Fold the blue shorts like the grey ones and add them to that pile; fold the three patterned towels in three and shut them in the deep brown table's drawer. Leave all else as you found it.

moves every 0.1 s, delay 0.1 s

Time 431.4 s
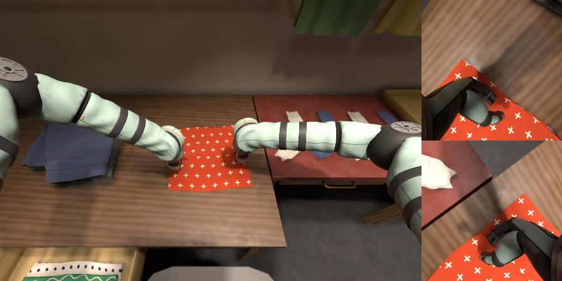C551 R526635350493559581505581442023t512522604i518557606m503558606e585565299 L468635343503558581502419558023t513479604i518443606m504443606e424537304 E500541

R500493488 L500494488
R499490490t500498500i500502500 L500490489t500502500i500498500m500498500
R499488491t500498500m500501500 L500488491
R500487492t500498500i500502500m500501500 L500488493i500498500
R500489495 L500490494t500501500i500499500m500499500
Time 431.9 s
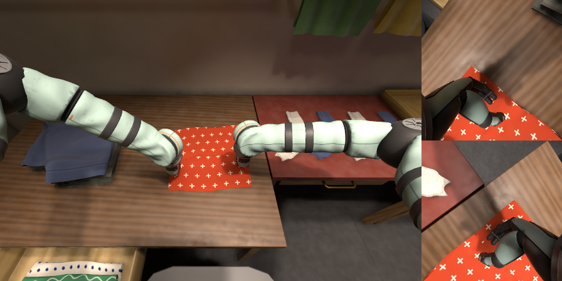C551 R525631344493559581505581442028t513519604i518560606m503560606e588562299 L468631338503558581502419558028t512481604i518440606m503440606e422534303 E500541

R500492497 L500492496
hold
hold
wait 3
R499498499 L499499499
hold
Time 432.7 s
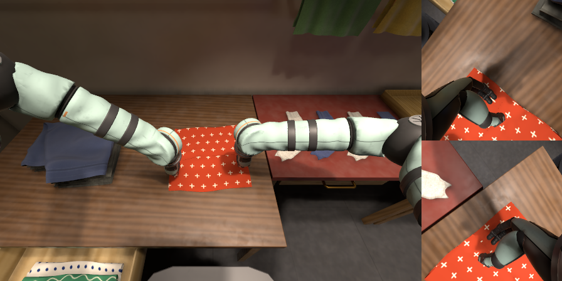C551 R526629343493559581505581441030t513518604i518561606m503560606e589560299 L468629336503558581502419558029t512482604i518439606m503439606e421531303 E500541

R499499500 L499499499
hold
hold
R499498499500503502500 L500498500500497499500
R499497501500507504500 L500498502500494497500
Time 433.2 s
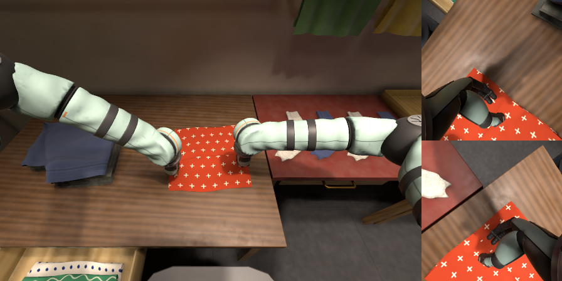C551 R525629344493559581505581441030t513518604i518561606m503560606e588560299 L468629336502559581502419559029t512482604i518439606m503439606e421531303 E500541

R499497503500510506500 L501497504500490494500
R498497504500513507500m500501500 L502496505500487492500t500501500
R498496505500515508500 L502496505500486492500
R497495505499515508500 L502496505500485492500
R498496505499514508500 L502496506500485492500
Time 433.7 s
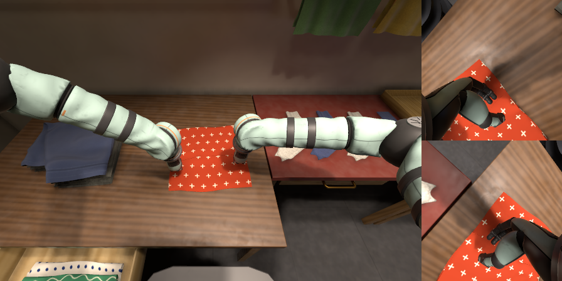C551 R525628346505559580481579443030t513518604i518561606m503561606e588561299 L468628339492559580479420557030t512482604i518439606m503439606e419532302 E500541

R498496505500514508500 L501497506500485492500m500499500
R498496505500515508500 L502497506501486492500
R498496505500515508500 L502496506501486492500
R497496506500514508500 L502496506500485492500
R497496506500514508500t500499500 L502496506500485492500i500499500
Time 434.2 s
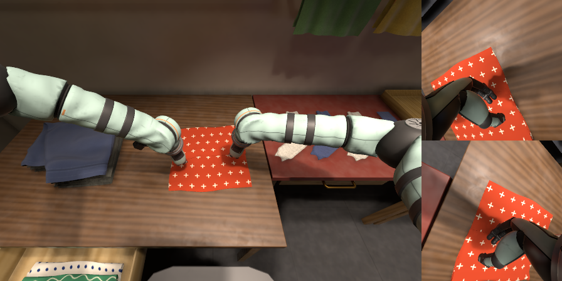C551 R524626350518562577453574451031t513518604i518561606m503561606e588562299 L469627343478561576452426546031t512482604i518439606m503439606e418534302 E500541

R498497506500515508500 L502496507500486492500
R498497506500515508500 L502496507500486492500
R497496506500514508500 L502497507500485492500
R497496506500514508500i500501500e496500502 L502497507500485492500
R498497506500514508500 L502497507501486492500
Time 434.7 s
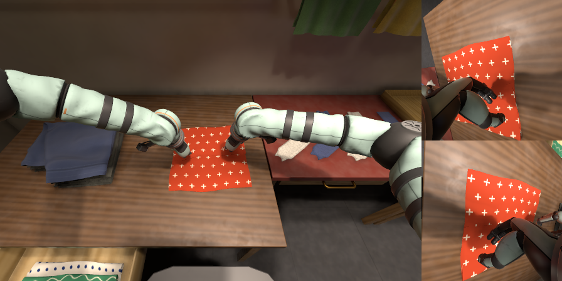C551 R523625353529566569431565467031t513517604i518561606m503561606e587564299 L469626348467566568430435529031t512482604i518439606m503438606e416536302 E500541

R498497507500515508500 L501497507501486492500
R498497507500515508500 L502497508500485492500
R498496507500514508500m500501500 L502497508500485492500
R498497507499514508500 L501497508500486492500
R498498507500515508500 L501497508501486492500
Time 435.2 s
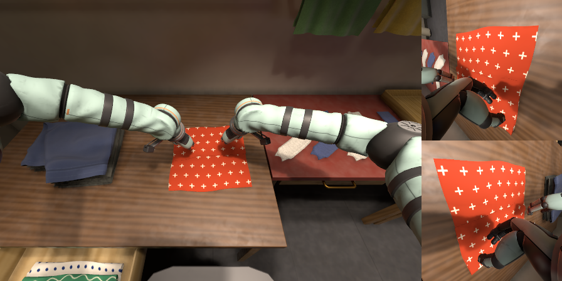C551 R522625358537572559416552489032t513517604i518562606m503562606e585564299 L470625352460572557416447507031t512482604i518439606m503438606e416539302 E500541

R498498508500515508500 L501498508501485492500e502504501
R499498507500514508500t500499500 L501498508500485492500t500501501i500499500m500499500
R499498507500514508500 L501498508500486492500t500501501
R499498508500514508500 L501498508501486492500t500501500
R499498508500515508500 L501498508501485492500
